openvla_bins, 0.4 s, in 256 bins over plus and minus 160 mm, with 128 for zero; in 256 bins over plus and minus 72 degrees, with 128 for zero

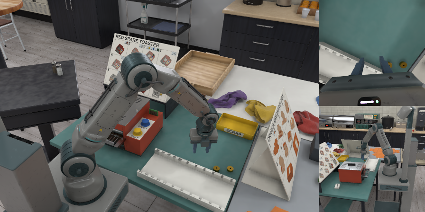R 184 195 1167, -1 73 68, 100 -2 3, 46. Base. Camera 913, 0 -82 -58

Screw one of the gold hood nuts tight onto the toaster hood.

172 163 119 118 142 139 107 128 128 128
